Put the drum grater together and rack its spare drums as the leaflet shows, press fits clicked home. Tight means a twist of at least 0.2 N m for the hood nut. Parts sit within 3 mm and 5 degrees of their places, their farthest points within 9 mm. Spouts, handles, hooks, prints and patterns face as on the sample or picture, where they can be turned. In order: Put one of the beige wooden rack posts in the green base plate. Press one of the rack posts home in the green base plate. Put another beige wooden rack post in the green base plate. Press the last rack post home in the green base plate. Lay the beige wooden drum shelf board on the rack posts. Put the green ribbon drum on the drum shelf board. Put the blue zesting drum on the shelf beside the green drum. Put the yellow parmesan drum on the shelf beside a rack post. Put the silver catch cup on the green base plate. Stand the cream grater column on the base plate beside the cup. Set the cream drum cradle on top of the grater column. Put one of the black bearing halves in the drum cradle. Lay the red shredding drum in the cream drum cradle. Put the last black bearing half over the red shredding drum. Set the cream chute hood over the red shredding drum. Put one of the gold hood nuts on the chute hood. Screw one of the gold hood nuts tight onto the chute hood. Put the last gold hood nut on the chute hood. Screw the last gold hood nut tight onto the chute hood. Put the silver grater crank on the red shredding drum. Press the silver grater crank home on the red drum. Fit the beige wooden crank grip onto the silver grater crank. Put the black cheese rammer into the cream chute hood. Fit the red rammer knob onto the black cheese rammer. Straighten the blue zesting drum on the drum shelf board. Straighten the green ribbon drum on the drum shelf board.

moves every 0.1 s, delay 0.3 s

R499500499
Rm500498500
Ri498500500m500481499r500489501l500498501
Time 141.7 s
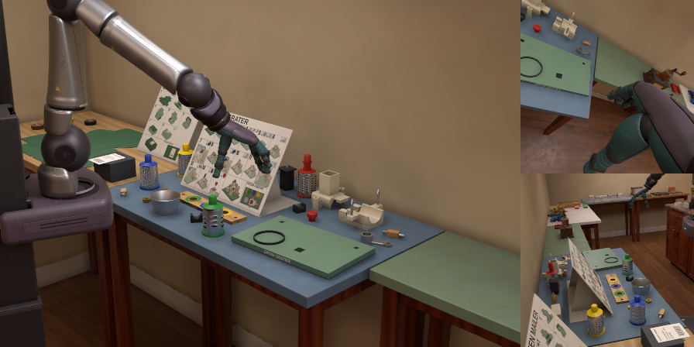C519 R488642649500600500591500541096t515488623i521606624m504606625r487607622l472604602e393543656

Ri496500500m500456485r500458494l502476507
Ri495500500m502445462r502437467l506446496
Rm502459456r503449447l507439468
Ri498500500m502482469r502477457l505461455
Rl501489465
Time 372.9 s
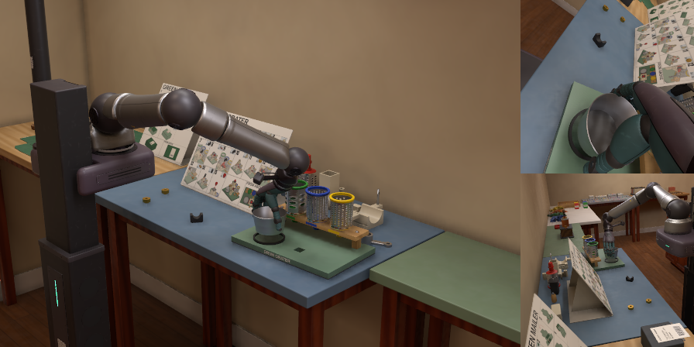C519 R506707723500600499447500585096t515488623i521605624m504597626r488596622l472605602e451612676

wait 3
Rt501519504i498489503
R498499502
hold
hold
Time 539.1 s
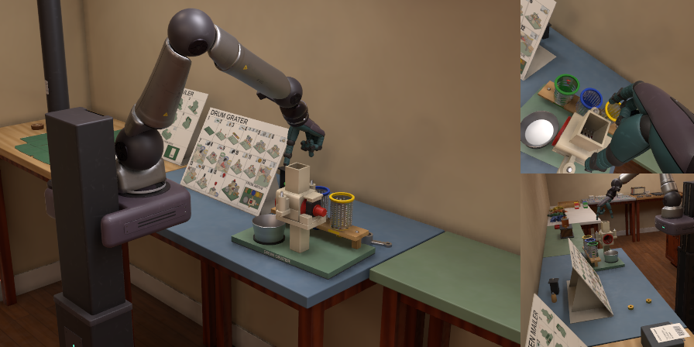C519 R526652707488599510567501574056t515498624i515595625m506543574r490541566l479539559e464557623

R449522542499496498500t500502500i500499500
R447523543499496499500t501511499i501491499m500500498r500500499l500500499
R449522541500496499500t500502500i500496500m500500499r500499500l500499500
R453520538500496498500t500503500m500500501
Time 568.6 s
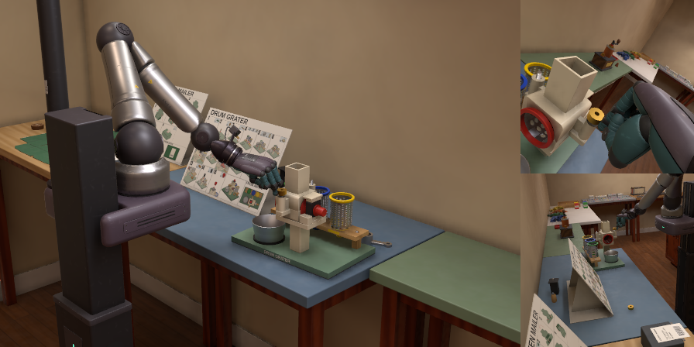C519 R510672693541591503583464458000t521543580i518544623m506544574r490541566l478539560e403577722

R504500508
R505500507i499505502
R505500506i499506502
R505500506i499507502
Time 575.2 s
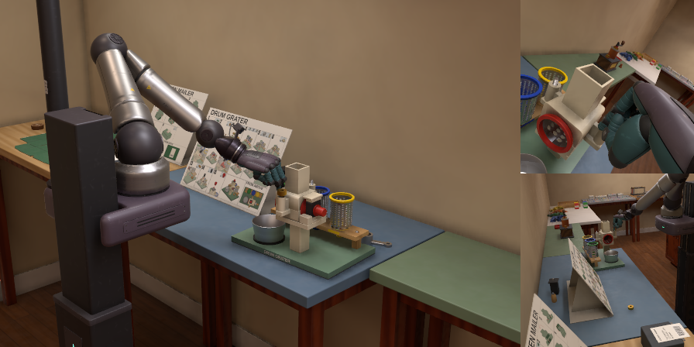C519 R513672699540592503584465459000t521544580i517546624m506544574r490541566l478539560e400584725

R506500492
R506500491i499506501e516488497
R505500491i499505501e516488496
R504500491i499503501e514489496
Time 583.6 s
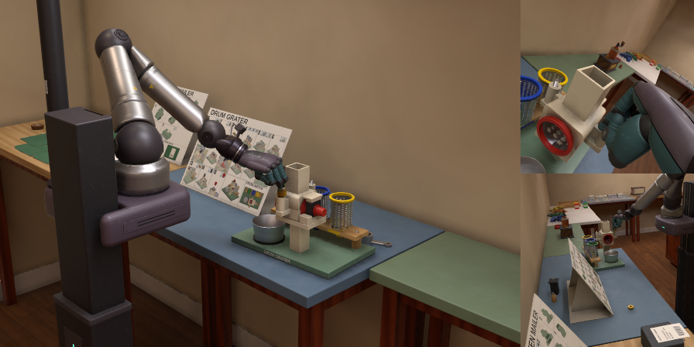C519 R514673699540591503584464459000t521544580i517546624m506544574r490541566l478539560e403580724

R505499491i498509503e517487495
R504499490e516487494
R502499490e514489494
R501500490i499506501e513489494
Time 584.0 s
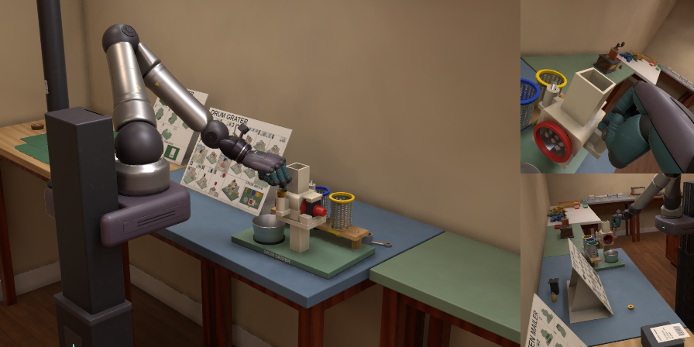C519 R516673698540591503584464459000t521544580i517548625m506544574r490541566l478539560e409577723

R500500490i500499500e511491494
R499500491i501494498e509492495
R498500491i501493498e508493495
R497500492i501494498e506493495
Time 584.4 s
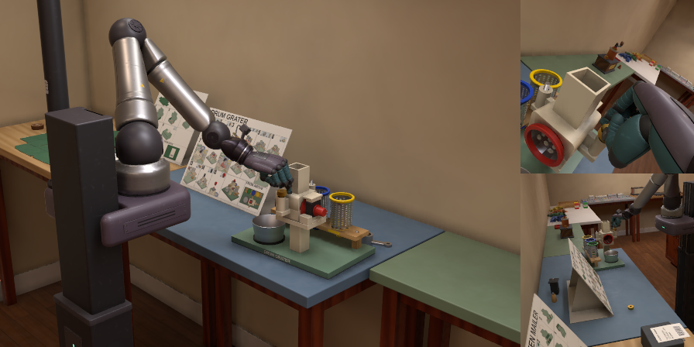C519 R517672695540591502584464459000t521544580i516556627m506544574r490541566l478539560e413573721

R496500492i501494499
R495500491i501494498
R495500491i501493498
R494500492i501493498
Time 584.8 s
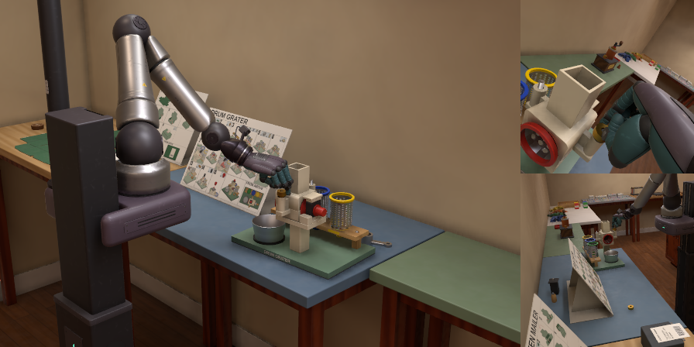C519 R516672693541591503584464459000t521544580i516553626m506544574r490541566l478539560e416570719

R493500494
R492500495i501494498
R492500497i501494498
R492500498i501493498
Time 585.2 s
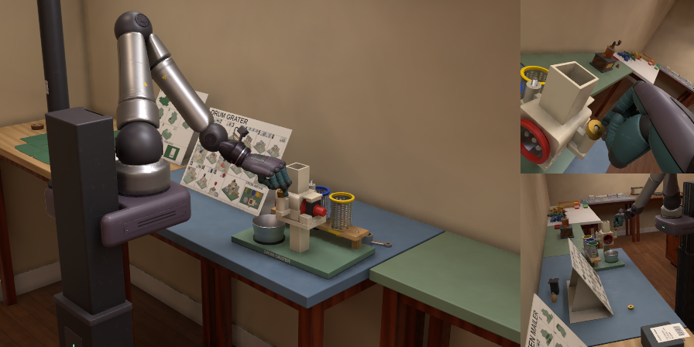C519 R515672691541591502584464459000t521544580i517550625m506544574r490541566l478539560e417569718

R492500499
R494500499
R496500499i501497499
hold
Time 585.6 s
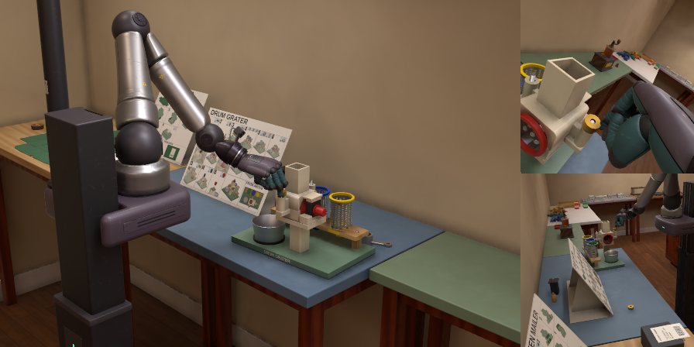C519 R512672690541591502584464459000t521544580i518545623m506544574r490541566l478539560e415568717

Ri500498499
hold
Ri499501500
R500499499i499503501
R499499500i499505502
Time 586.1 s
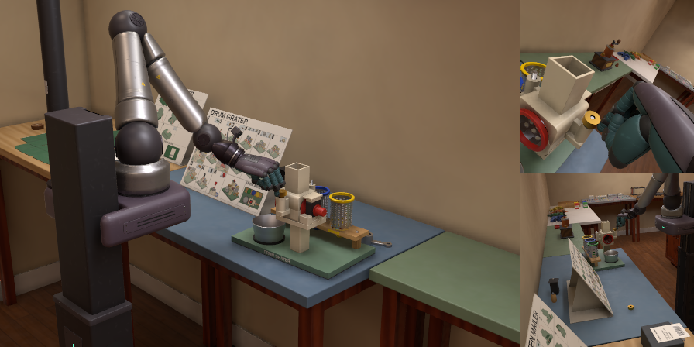C519 R511673690541591503584464459000t521543580i518542622m506544574r490541566l478539560e414568717

R497499502
R496499503500501500500i499504502
R496499505i499504501
R498499506
R499500506
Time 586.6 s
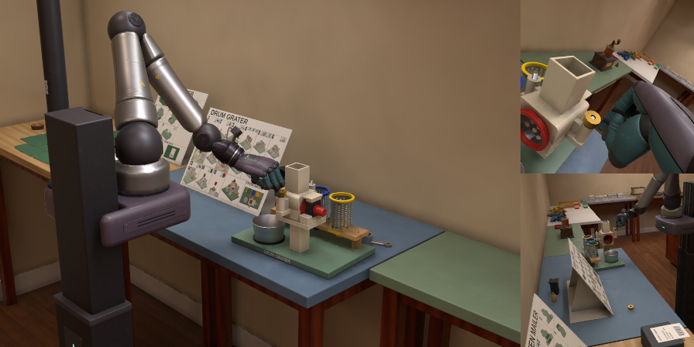C519 R511672691540591502584464459000t521544580i517546624m506544574r490541566l478539560e411569717

R500500506
R501500507
R502500508
R503500508
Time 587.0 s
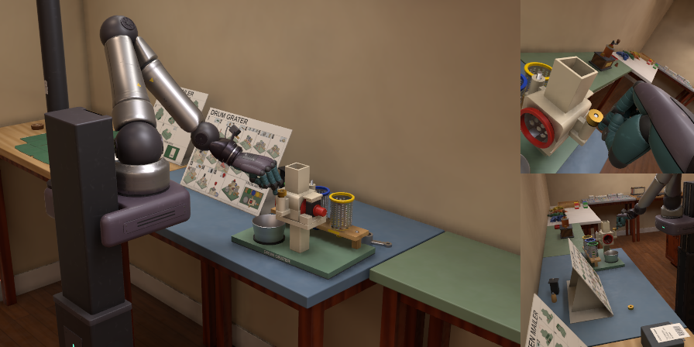C519 R509672693540591502583464458000t521543580i518545624m506544574r490541566l478539560e406573719

R504500508i499508503
R505500507
R505500506
R506500505
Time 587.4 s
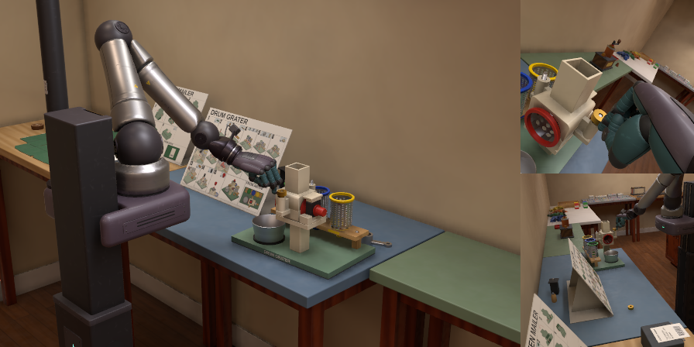C519 R509672695541591502583464458000t521543581i518544623m506544574r490541566l478539560e403576721

R507500504i499508502
R507500503i498508502
R508500502
R508499501
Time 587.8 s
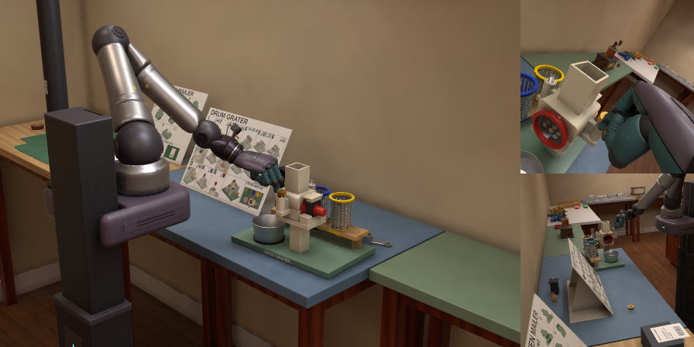C519 R511672698540591502584464459000t521543580i518546624m506544574r490541566l478539560e401580723

R509499499
R509499497i498509503
R508500496i498509503
R507500494i498509502
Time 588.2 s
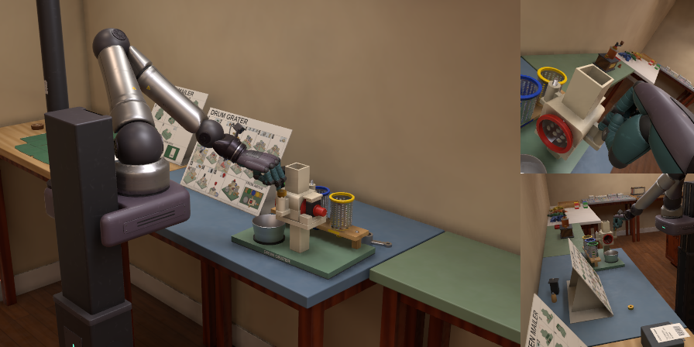C519 R513672699540591502584464459000t521543580i518546624m506544574r490541566l478539560e402581724

R506500493i499505501
R506499492i499505501
R505500492i499503501
R503500491i500500501
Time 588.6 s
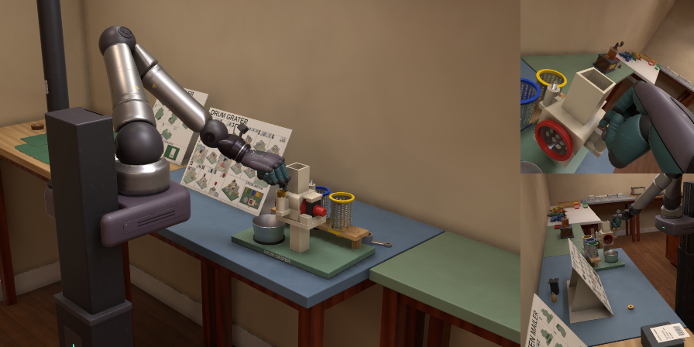C519 R515672699540591502584464459000t521544580i517552625m506544574r490541566l478539560e407578723

R501500492i501495499
R500499491i501493498
R499499491i500497499
R498500491i501495499
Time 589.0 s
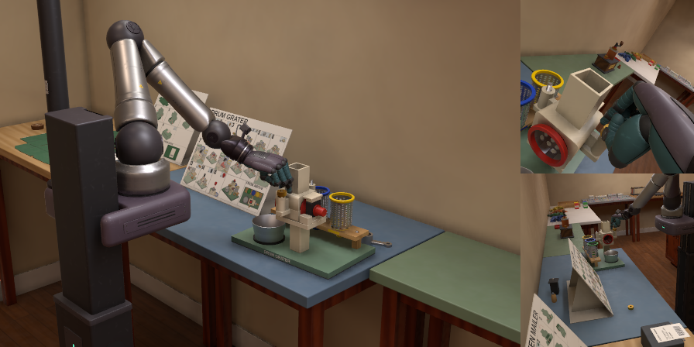C519 R517672697540591502583464458000t521544580i516556627m506544574r490541566l478539560e412574722

R497500490
R495500490i501495498
R495500491i500495498
R495500491i501492497
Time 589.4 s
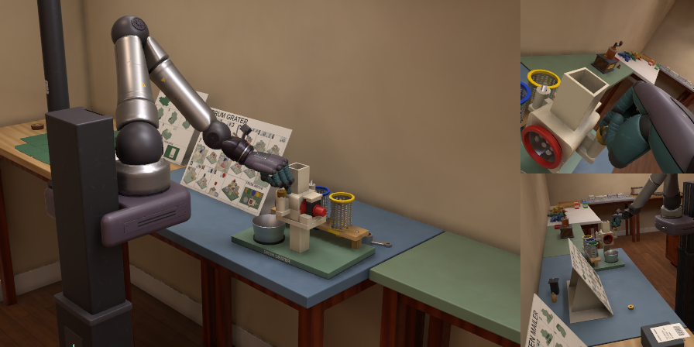C519 R517672695541591502583464459000t521544580i517551626m506544574r490541566l478539560e415571720

R494500492i501489496
R494500492i501492498
R493500493i501492498
R492500495
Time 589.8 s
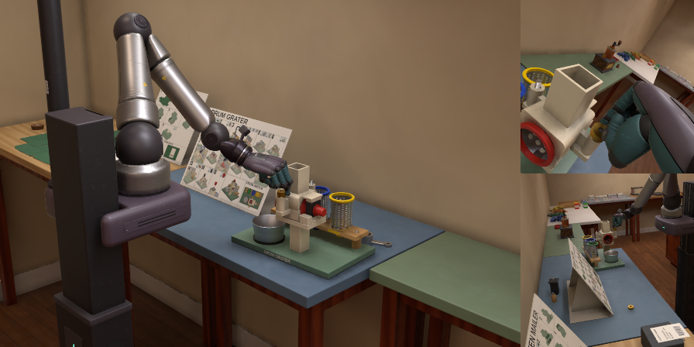C519 R516672692541591502583464458000t521544580i517552625m506544574r490541566l478539560e416569718

R492500497i501493498
R492500499
R492499500
R493499501
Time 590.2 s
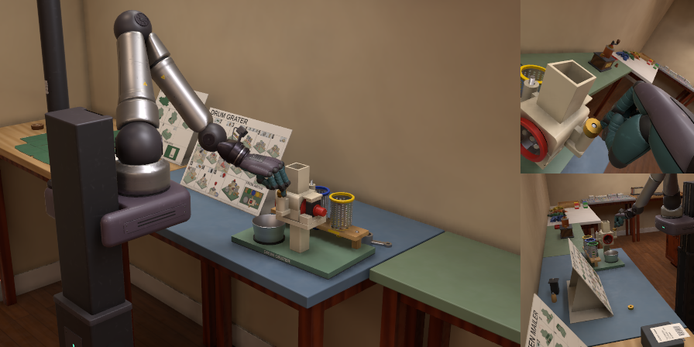C519 R514672690541591502583464458000t521544580i517547624m506544574r490541566l478539560e416568717

R494499503
R495500503i500501500
R495500504
R496500505i499502501
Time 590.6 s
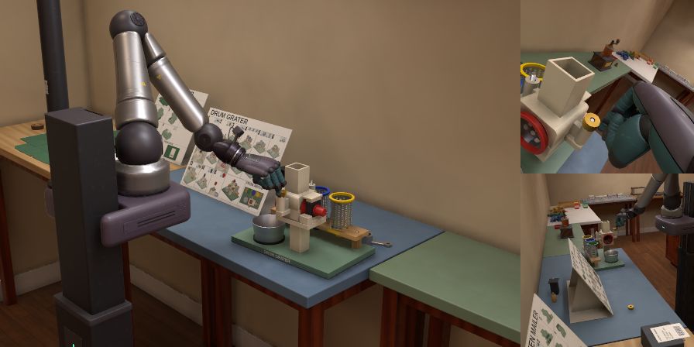C519 R511672691541591502584464459000t521544580i518543623m506544574r490541566l478539560e413568717

R498500506i499502501
R499500506
R501500507i500501500
R502499509e488511506
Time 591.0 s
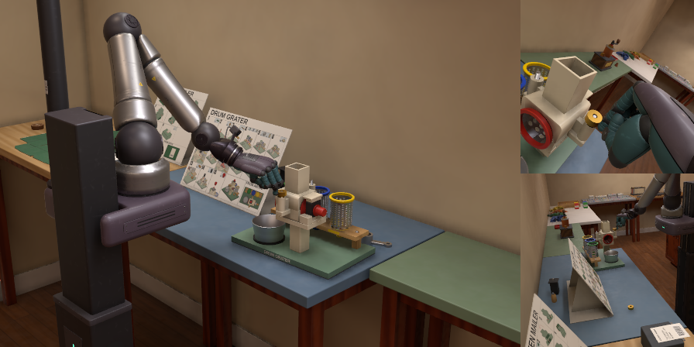C519 R510672692541591502583464458000t521544580i518545623m506544574r490541566l478539560e408571718

R504499510e489511506
R504500508i499505501e491511506
R505500506e494510506
R504500505i499506502e494509506
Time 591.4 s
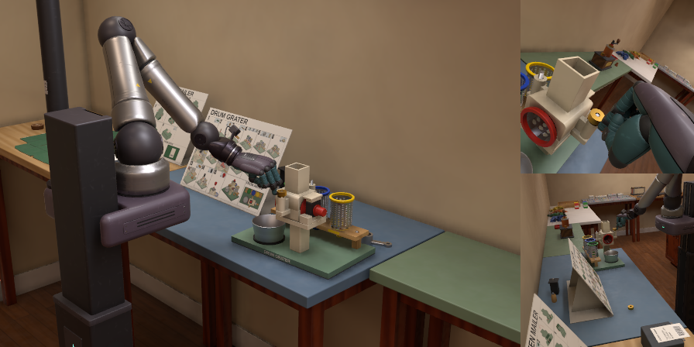C519 R509672695540591502584464458000t521543581i518543623m506544574r490541566l478539560e405574719

R504500504i499507502e495508505
R505500504e497507505
R506500503i499504501e500506505
R507499503i499505502e501505504
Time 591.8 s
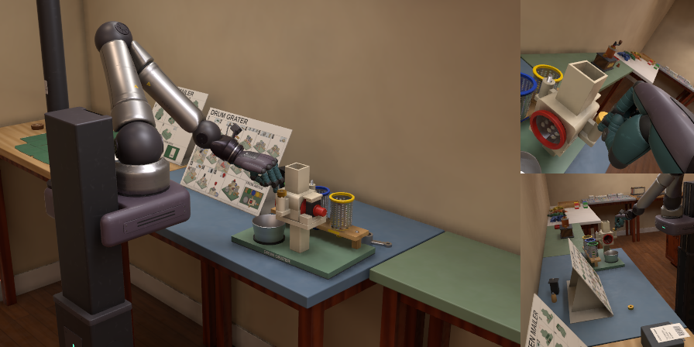C519 R511672697540591502584464458000t521543581i518544623m506544574r490541566l478539560e403577721

R508499502i498508502e504503504
R508499500e507500502
R508500498i499506502e509498502
R507500497i499506502e511497501
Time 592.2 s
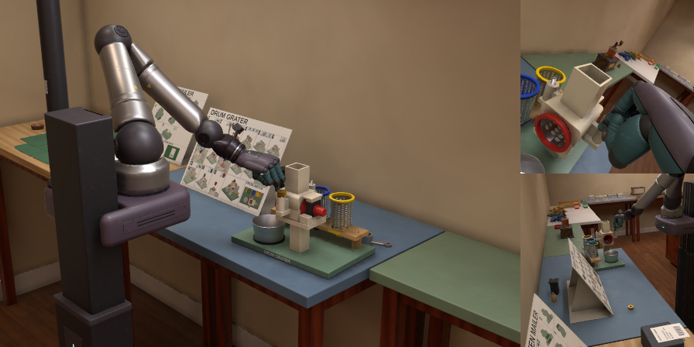C519 R512672699541591502584464459000t521543581i518545624m506544574r490541566l478539560e403578723

R507500495e512495500
R506500493i499507502e514493498
R506500492e515491497
R504500492i499502500e514491496
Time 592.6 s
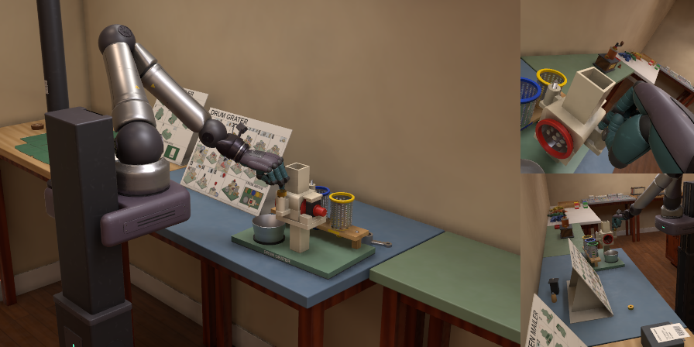C519 R515672699540591502584464459000t521544580i517547624m506544574r490541566l478539560e406578723

R503499491i499501500e513491496
R501499491
R500500489
R499500488
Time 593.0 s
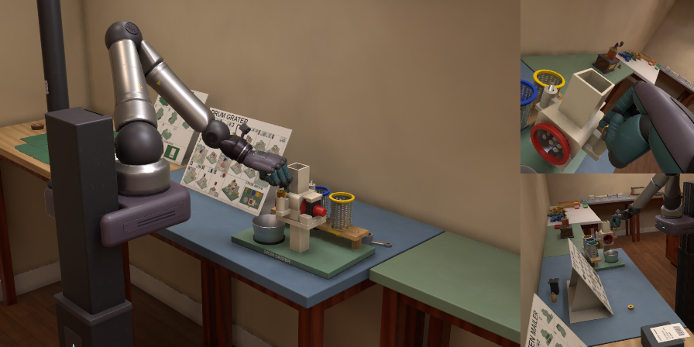C519 R517672698541591502584464459000t521544580i517549625m506544574r490541566l478539560e411575722

R497500487
R500500498500500500500i499505501
Ri499503501
R500500504
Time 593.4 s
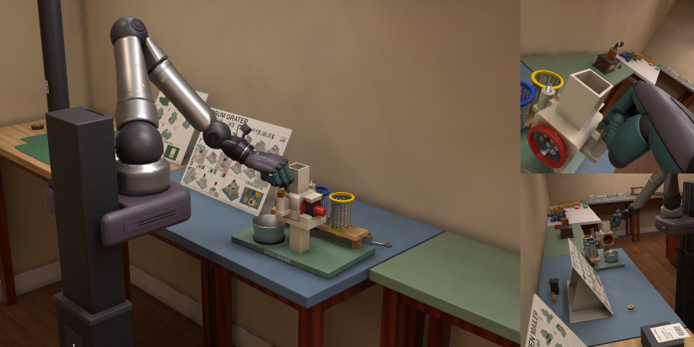C519 R517672696541591502583464459000t521544580i517549625m506544574r490541566l478539560e415572720

Ri500501500
Ri500499500
Ri500497499
Ri501494498
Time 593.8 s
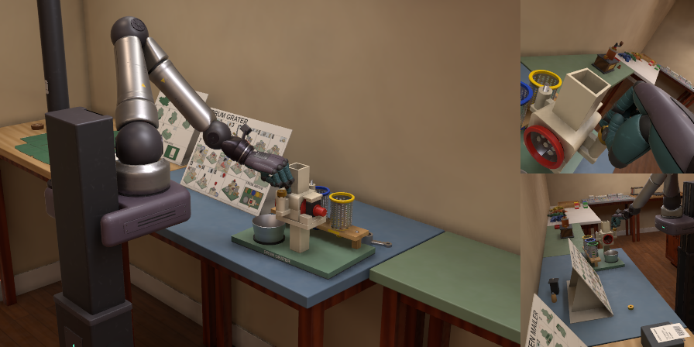C519 R517672696541591502584464459000t521544580i516553626m506544574r490541566l478539560e413573721

R501496499i501495499
R501491499i501495499
R502483498i500498499
R502478498
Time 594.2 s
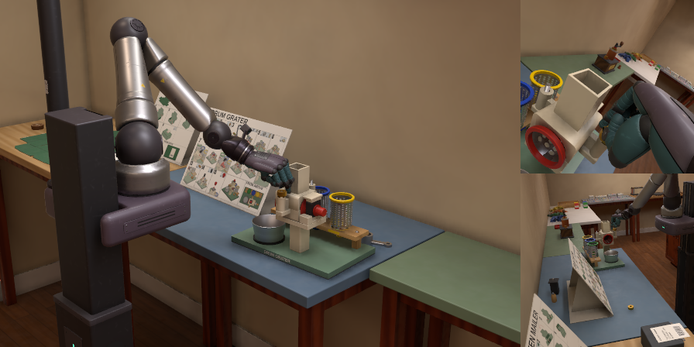C519 R518672696541591502584464459000t521544580i517549625m506544574r490541566l478539560e413573721

R502477498
R502480499i500501501
R501487499
hold
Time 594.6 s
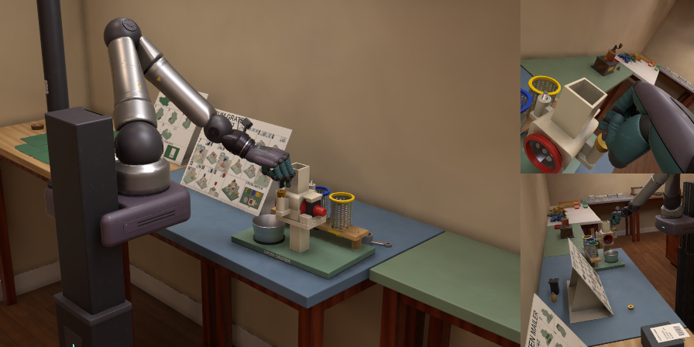C519 R518666696541591502584464459000t521544580i517547624m506544574r490541566l478539560e407574721

hold
hold
hold
hold
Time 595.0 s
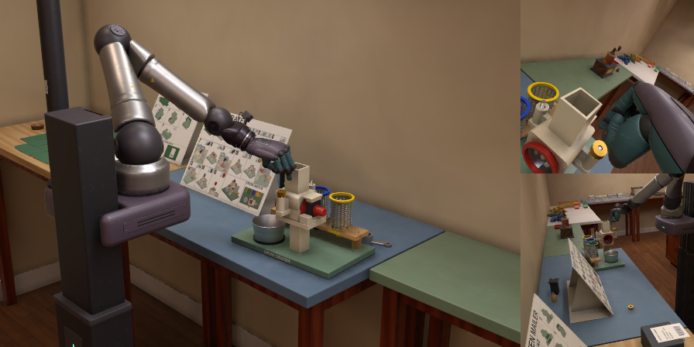C519 R518663697541591502584464459000t521544580i517548624m506544574r490541566l478539560e402578722

Rt500501502i499503501
Rt500499517i498517504
Rt497482538i497538504
Rt495453540i498549499l501500500
Rt496449525i500541495
Rt498462506
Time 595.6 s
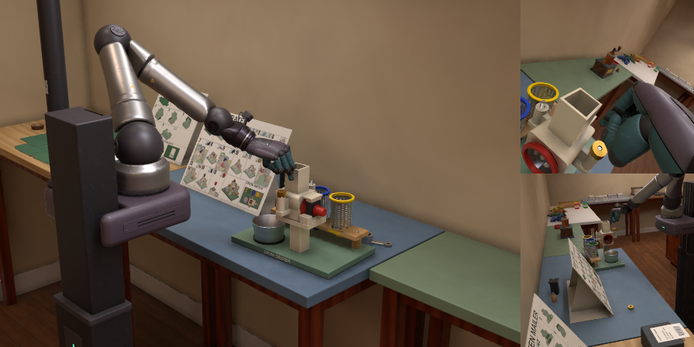C519 R518663697541591502584464459000t520542599i515565628m506544574r490541566l478539560e402578722

Rt499482498
hold
hold
hold
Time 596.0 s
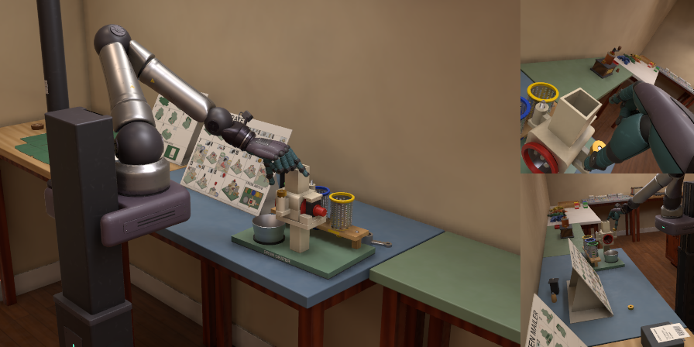C519 R518663697541591502584464459068t516490624i515602625m506544574r490541566l478538560e402578722

Rt500512501i500488500
Rt500517502
Rt500515501i500489500
Rt500512500i500489500
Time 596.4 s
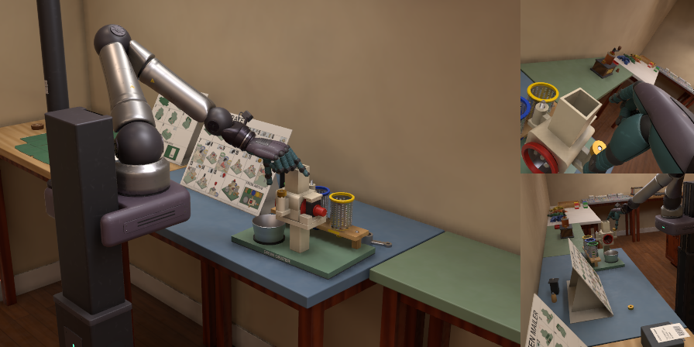C519 R518663697541591502584464459067t515490624i515600625m506544574r490541566l478538560e402578722

Rt500511499i500487500
Rt500512500i500488500
Rt500512500
Rt500504500i500495500
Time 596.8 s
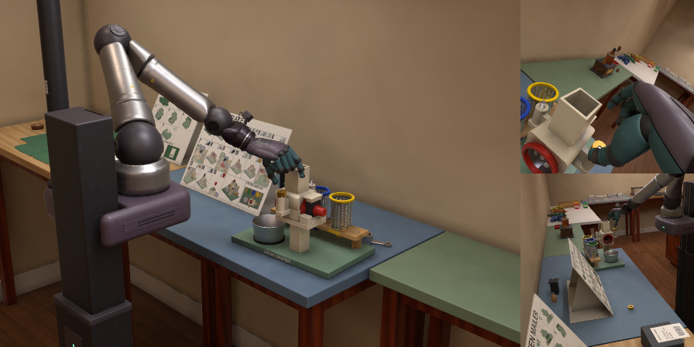C519 R518663697541591502584464459039t515509624i515582626m506544574r490541566l478538560e402578722

Rt500502500i500496500
Rt500502500
Rt500504500i500496500r500500499l500501499
Rt500502500i500499500r500499500l500501500
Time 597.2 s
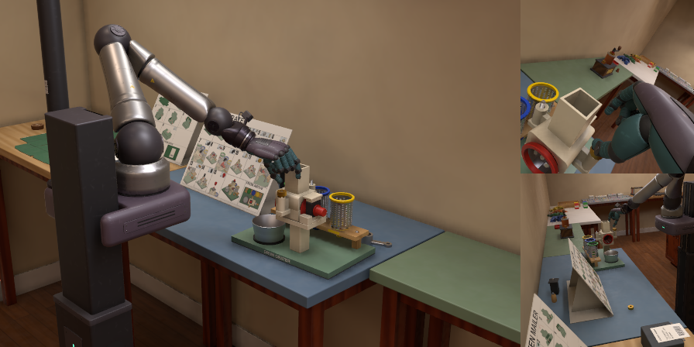C519 R518663697541591502584464459026t515518624i515574625m506543574r490541566l478538560e402578722

Rt500506499i500494499m500500499r500500499l501500499
Rt499500500i500501500m501500500r500500501l501500500
Rt500499500m500500501
Rm500500501
R500500499500500501500t500499500
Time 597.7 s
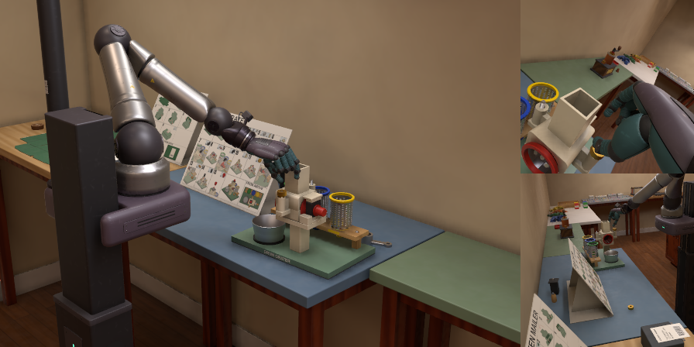C519 R518663697541591502584464459019t515523624i516570625m506543574r490540566l479539559e402578722

R499500498500500503500
R499501498499499506500
R498502497499497510500e503499501
R497504497499496514500e511491497
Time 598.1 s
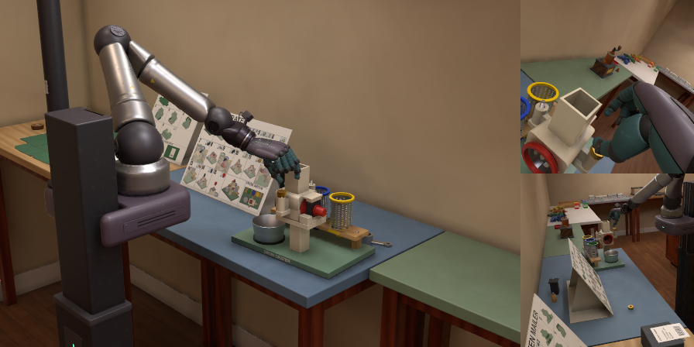C519 R518663697540592502584465459022t515521624i516573625m506543575r490540566l479539559e401580723

R497505496499495517500
R496506496498495519500
R496506496497494520500
R496507496498495518500
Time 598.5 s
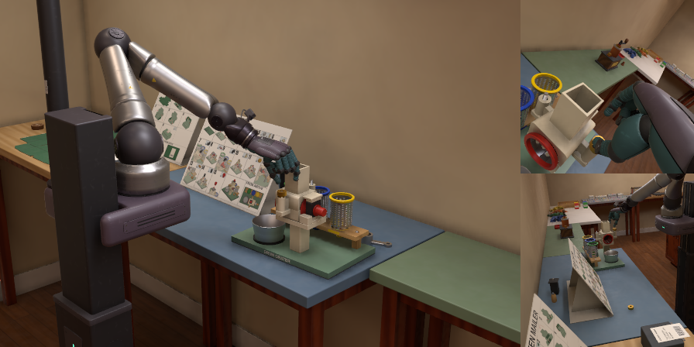C519 R517665696527596502589476462022t515521624i516573625m506543575r490540566l479539559e403579723

R497510496498496515500
R497513497499497511500
R498516498499498507500
R499515498500499504500
